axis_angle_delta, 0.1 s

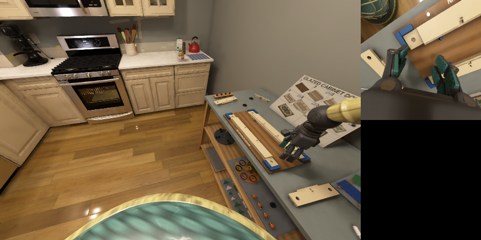R 606 -365 98, 0 0 -100, 98 -21 0, 66. Base. Camera 129 26 618, 69 23 -68, 32 -95 0

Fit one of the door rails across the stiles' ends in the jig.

position: -3.9 -3.8 0.0; rotation: 0.00 0.00 1.00 16.5
base: 0.0 0.0 0.0
